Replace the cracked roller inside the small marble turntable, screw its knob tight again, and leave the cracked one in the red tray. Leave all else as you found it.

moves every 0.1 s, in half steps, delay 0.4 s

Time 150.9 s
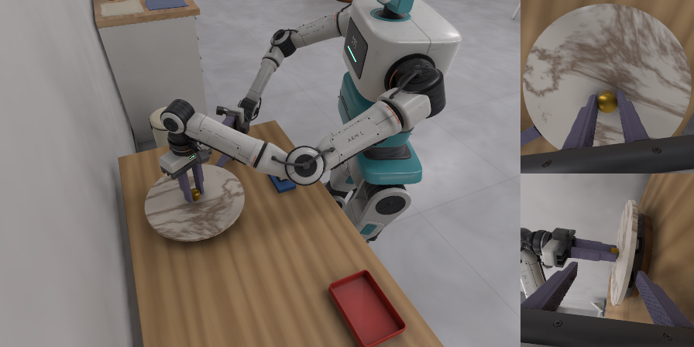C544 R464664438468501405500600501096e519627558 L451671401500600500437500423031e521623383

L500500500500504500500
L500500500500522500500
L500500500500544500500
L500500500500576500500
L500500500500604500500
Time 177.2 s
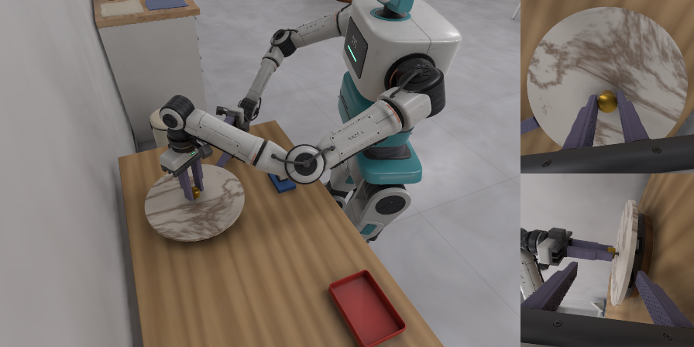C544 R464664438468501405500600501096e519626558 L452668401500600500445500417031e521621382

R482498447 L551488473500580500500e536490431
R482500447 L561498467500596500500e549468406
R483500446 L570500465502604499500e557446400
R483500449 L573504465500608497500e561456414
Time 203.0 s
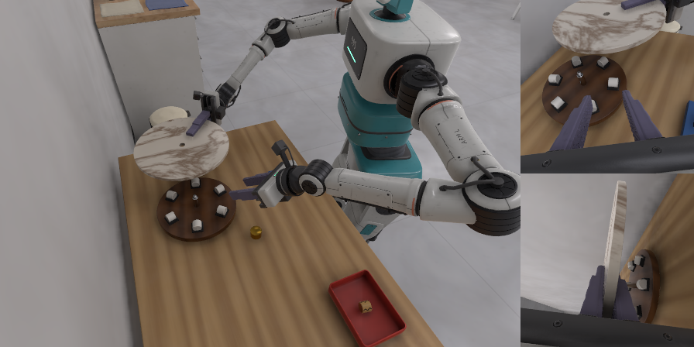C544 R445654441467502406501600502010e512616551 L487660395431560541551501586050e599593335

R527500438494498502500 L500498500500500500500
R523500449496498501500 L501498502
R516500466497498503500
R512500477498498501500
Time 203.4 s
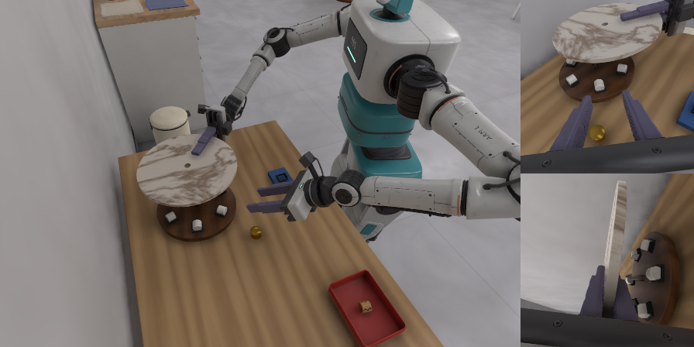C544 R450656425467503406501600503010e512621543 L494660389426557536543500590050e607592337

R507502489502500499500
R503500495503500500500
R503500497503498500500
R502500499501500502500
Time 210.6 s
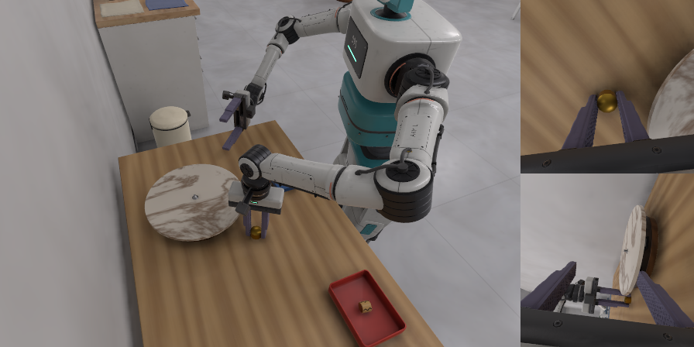C544 R469656452468500405500600500100e524620573 L495685379500600500402500519031e556596341

L475430513500494500500
L454440523500480500500
L436454533500464500500
L418474543500448500500
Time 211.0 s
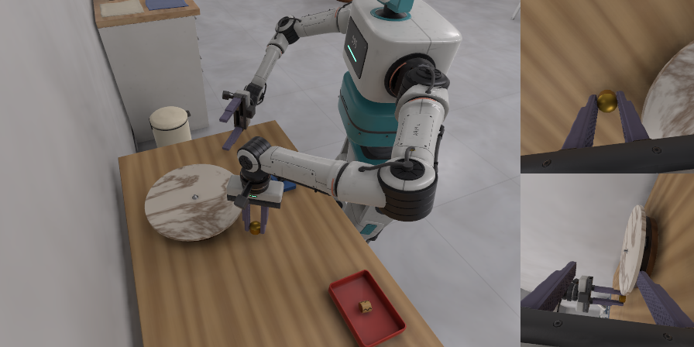C544 R469656452468500405500600500100e524620573 L494678380500600500402500519031e557594340

L405490549500432500500
L399500551500424500500
L398502549501424502500
L408506546500430503500
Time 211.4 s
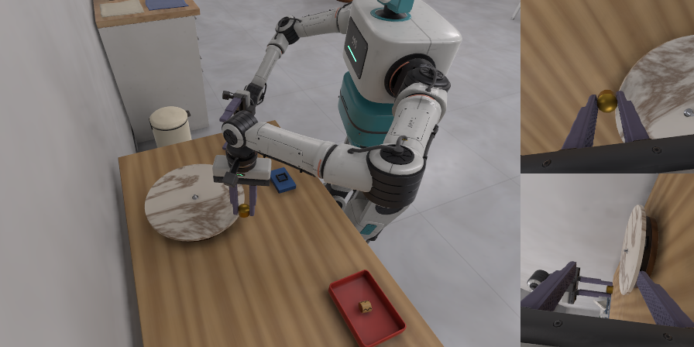C544 R469656452468500405500600500100e524620573 L483664386500600500400500499031e544589347

L424508537500442503500
L448512525500460503500
L469512513500478503500
L487512503498490501500
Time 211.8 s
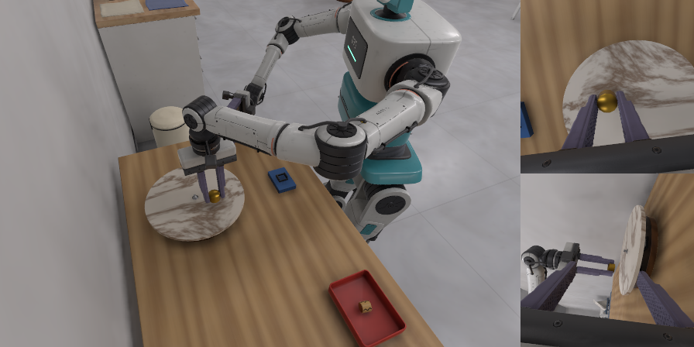C544 R469656452468500405500600500100e524620573 L461664396501600500415501447031e526590364

L497508500
hold
hold
hold
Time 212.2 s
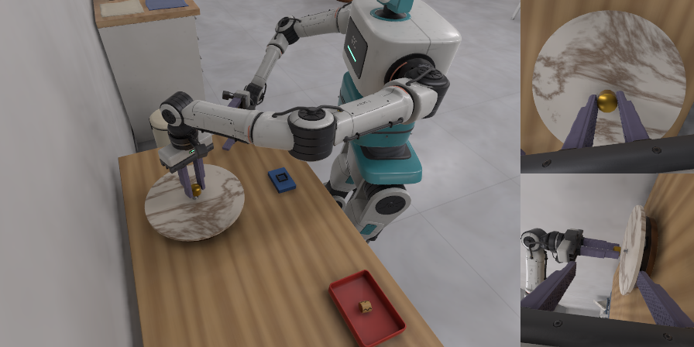C544 R469656452468500405500600500100e524620573 L452666401500600500432500427031e520592372

L499502498
L499506498
L499508498
L500510500
L500508500503500500500
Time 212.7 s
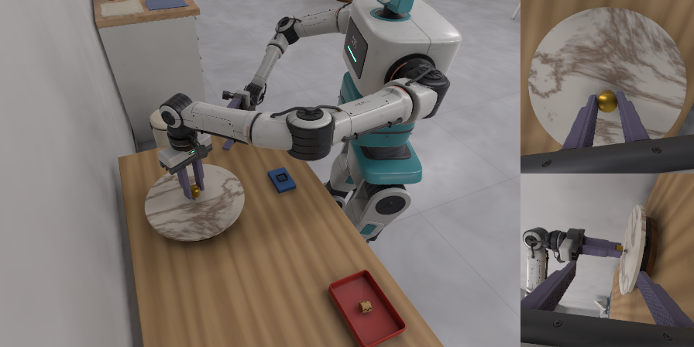C544 R469656452468500405500600500100e524620573 L452667401500600499433499426031e520592372

L500506500
Re501500502 Le498494501
hold
hold
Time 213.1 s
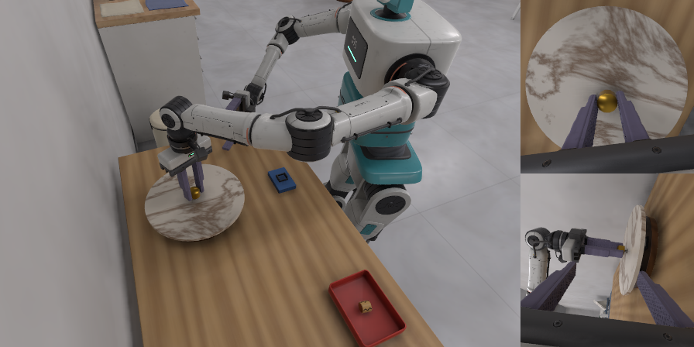C544 R469656452468500405500600500100e524620573 L451669401500600499433499426031e520593372

hold
L500500500500522500500
L502500499500548500500
L502500499500578500500
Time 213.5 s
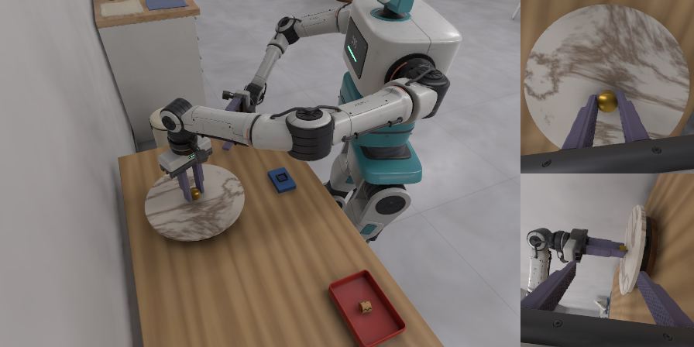C544 R469656452468500405500600500100e524620573 L451670401500600500433500426031e520592372

L502502499500604500500
L502502499500616500500
L502502499498620501500
L502502499498620501500
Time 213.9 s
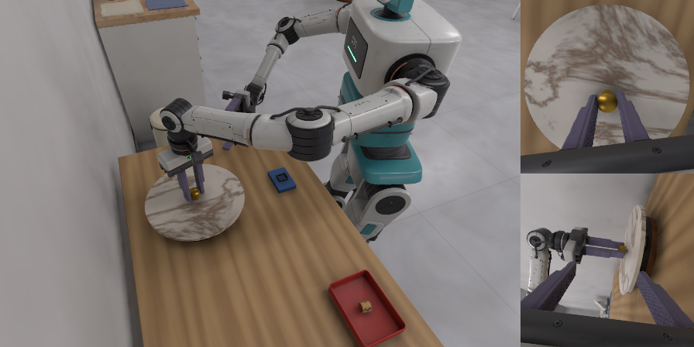C544 R469656452468500405500600500100e524620573 L451670401500600500421500439031e520592372

L502502499498620501500
L502502499498620501500
L502502499501618502500
L502502499501618502500
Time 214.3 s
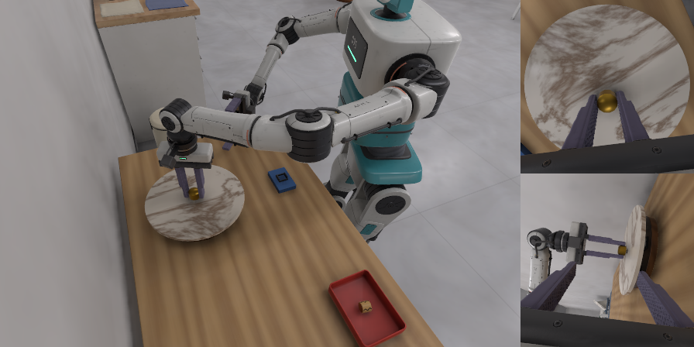C544 R469656452468500405500600500100e524620573 L451670401500600500404500528031e520593372

L502502499501620502500
L502502499500620500500
L502502499500620500500
L502502499500618500500e503496497
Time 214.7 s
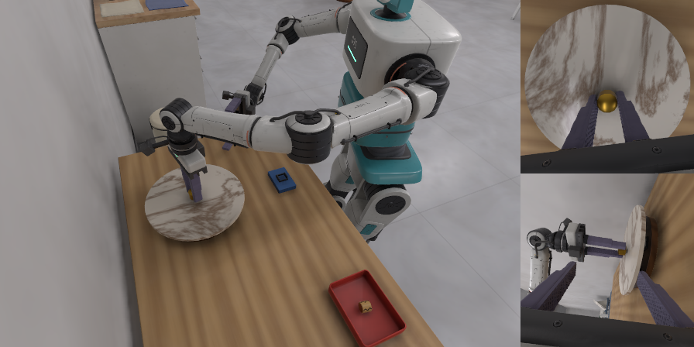C544 R469656452468500405500600500100e524620573 L451670401500600500461500592031e520594372

L500502497500618500500
L500502497500620500500
L500502497498620501500
L500502497501620502500
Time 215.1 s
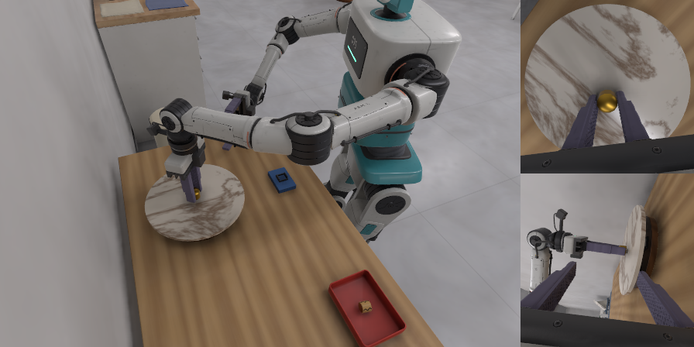C544 R469656452468500405500600500100e524620573 L451670401500600500548500588031e520594372

L500502497500618500500
L500502497498618501500
L500502497498620501500
L500502497498620501500
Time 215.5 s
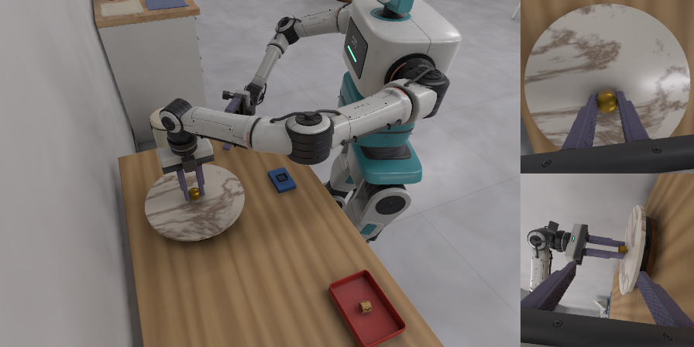C544 R469656452468500405500600500100e524620573 L451670401500600500598500518031e520595372

L500502497500620503500
L500502497500618503500
L500500497500614503500
L500500497500592500500
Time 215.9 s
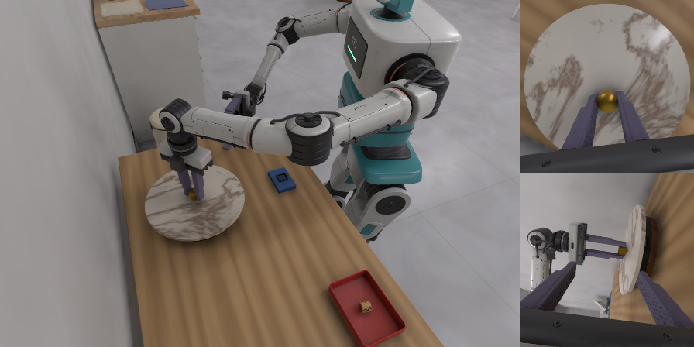C544 R469656452468500405500600500100e524620573 L451670401501600501576500435031e520595373

L500500497500562500500
L500500497500532500500e502492499
hold
hold
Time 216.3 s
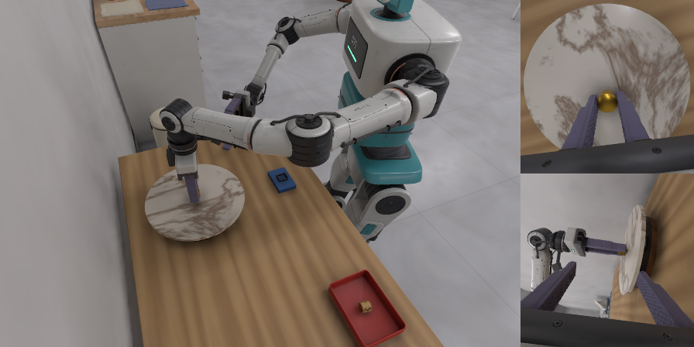C544 R469656452468500405500600500100e524620573 L451670401500600500501500400031e520596372

hold
L500502497500500500510
hold
hold
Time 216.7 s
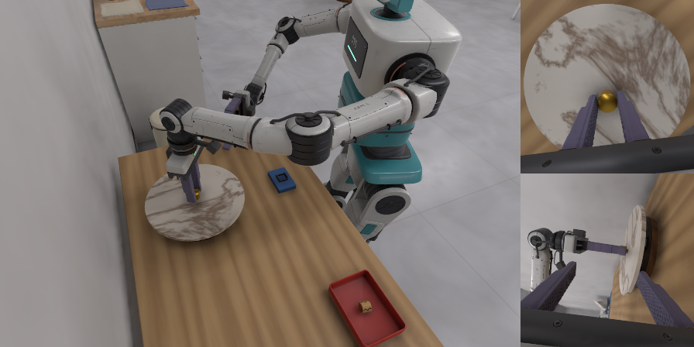C544 R469656452468500405500600500100e524620573 L451670401500600500480500402031e520595372

hold
L498500501500494500500
L500498503500474500500
L501500502500448500500
L500500500500416500500
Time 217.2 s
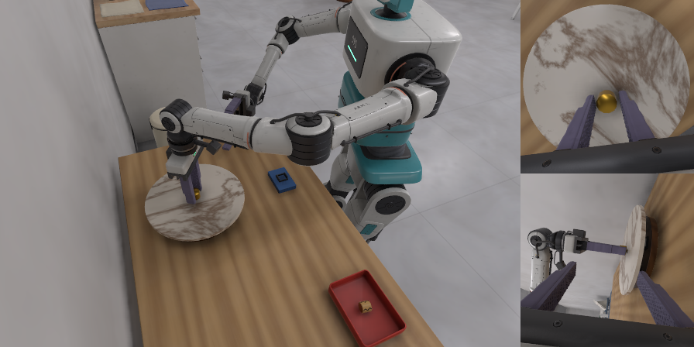C544 R469656452468500405500600500100e524620573 L451670401500600500480500402041e521595372

L500500500500392500500
L500500500500384500500
L500500500500382500500
L500500500502380499500
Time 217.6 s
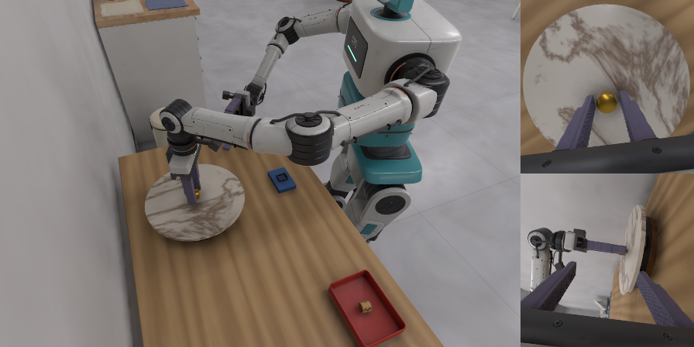C544 R469656452468500405500600500100e524620573 L451670401500600500500500400041e520595372

L500500500502380499500
L501500502500382500500
L501500502500382500500
L500500500500380500500e502494499
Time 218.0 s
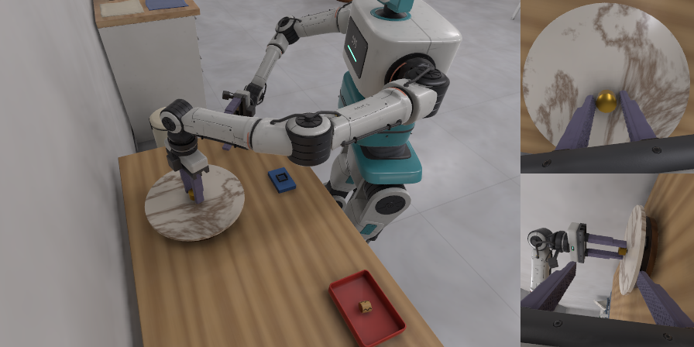C544 R469656452468500405500600500100e524620573 L451670401500600500574500433041e520595372

L499500498500380500500
L498500501500382500500
L500500500500382500500
L500500500500382500500
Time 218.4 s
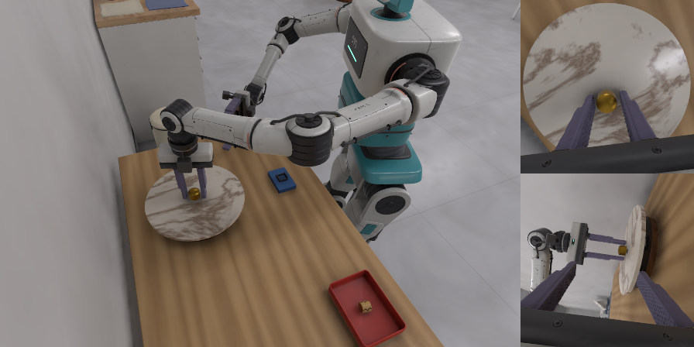C544 R469656452468500405500600500100e524620573 L452670401500600500596500526041e521595372

L500500500500380500500
L500500500500380500500
L500500500500382500500e499490498
L500500500500382500500
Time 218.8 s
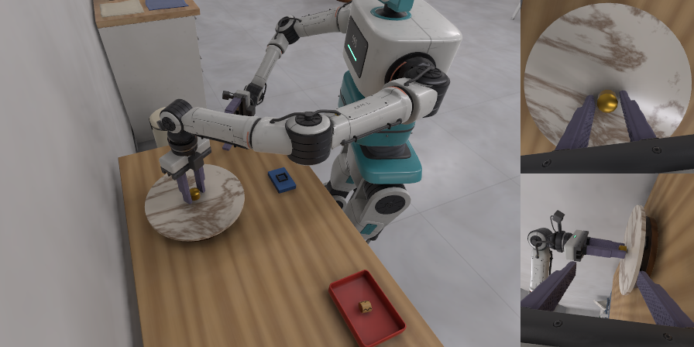C544 R469656452468500405500600500100e524620573 L451670401500600500550500587041e520595372

L500498500500380500500
L500500500500380500500
L500500500500386500500
L500500500502406499500
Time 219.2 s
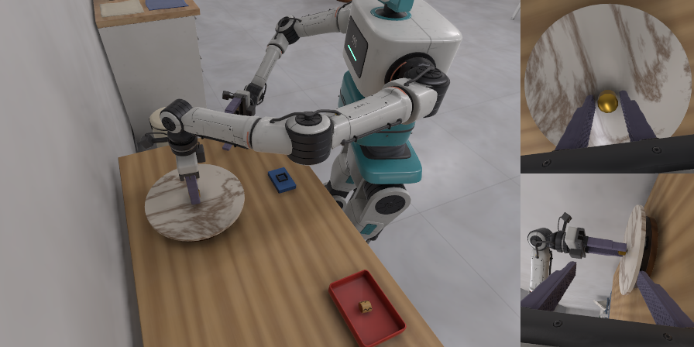C544 R469656452468500405500600500100e524620573 L451670401500600500454500589041e520593372

L500500500502430499460
L502500499500462500500
hold
L500500500
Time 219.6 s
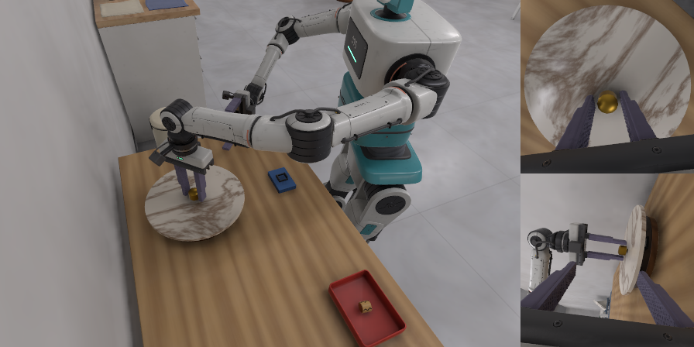C544 R469656452468500405500600500100e524620573 L451670401500600500403500523041e520593372

L500500500500500500500
hold
L500500500500504500500
L500500500500526500500
